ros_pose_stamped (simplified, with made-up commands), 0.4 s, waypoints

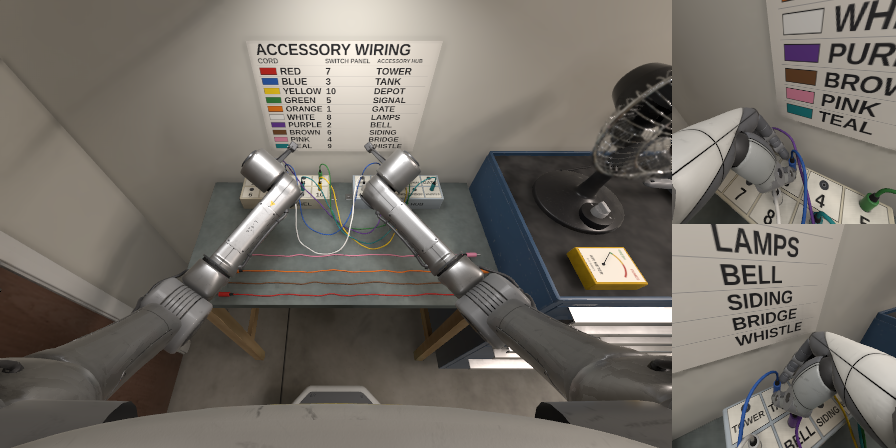R 762 -139 77, 36 34 -87, 70 -72 0, 6, tips 16 35 134, 17 66 136, 7 46 81, -11 43 71. L 761 162 79, 36 -35 -86, -70 -71 0, 5, tips 16 -35 134, 17 -66 135, 7 -46 78, -11 -43 71. Base. Head 0 54. Camera 130 1 702, 58 0 -82, 0 -100 0
right_pose: {position: {x: 0.7623, y: -0.1386, z: 0.0771}, orientation: {x: -0.895, y: -0.364, z: -0.239, w: 0.095}}
right_gripper: {position: 0.0055}
right_thumb: {thumb_x: 0.0159, thumb_y: 0.0345, thumb_z: 0.1343}
right_index: {index_x: 0.0167, index_y: 0.0665, index_z: 0.1357}
right_middle: {middle_x: 0.0066, middle_y: 0.0461, middle_z: 0.0807}
right_ring: {ring_x: -0.0108, ring_y: 0.0434, ring_z: 0.0711}
left_pose: {position: {x: 0.7615, y: 0.1625, z: 0.0790}, orientation: {x: 0.894, y: -0.365, z: 0.242, w: 0.100}}
left_gripper: {position: 0.0047}
left_thumb: {thumb_x: 0.0160, thumb_y: -0.0352, thumb_z: 0.1343}
left_index: {index_x: 0.0167, index_y: -0.0661, index_z: 0.1348}
left_middle: {middle_x: 0.0067, middle_y: -0.0459, middle_z: 0.0780}
left_ring: {ring_x: -0.0106, ring_y: -0.0434, ring_z: 0.0707}
base: {forward: 0.0000, left: 0.0000, turn_left: 0.000}
head: {pan: 0.002, tilt: 0.949}

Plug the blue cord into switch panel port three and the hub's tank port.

right_pose: {position: {x: 0.7369, y: -0.1649, z: 0.1380}, orientation: {x: -0.896, y: -0.388, z: -0.204, w: 0.068}}
right_gripper: {position: 0.0049}
right_thumb: {thumb_x: 0.0159, thumb_y: 0.0356, thumb_z: 0.1344}
right_index: {index_x: 0.0161, index_y: 0.0662, index_z: 0.1356}
right_middle: {middle_x: 0.0062, middle_y: 0.0479, middle_z: 0.0817}
right_ring: {ring_x: -0.0108, ring_y: 0.0436, ring_z: 0.0713}
left_pose: {position: {x: 0.7389, y: 0.1795, z: 0.1348}, orientation: {x: 0.895, y: -0.390, z: 0.206, w: 0.071}}
left_gripper: {position: 0.0055}
left_thumb: {thumb_x: 0.0159, thumb_y: -0.0354, thumb_z: 0.1343}
left_index: {index_x: 0.0169, index_y: -0.0664, index_z: 0.1350}
left_middle: {middle_x: 0.0067, middle_y: -0.0473, middle_z: 0.0815}
left_ring: {ring_x: -0.0106, ring_y: -0.0435, ring_z: 0.0708}
base: {forward: 0.0001, left: -0.0001, turn_left: 0.000}
head: {pan: 0.004, tilt: 0.948}
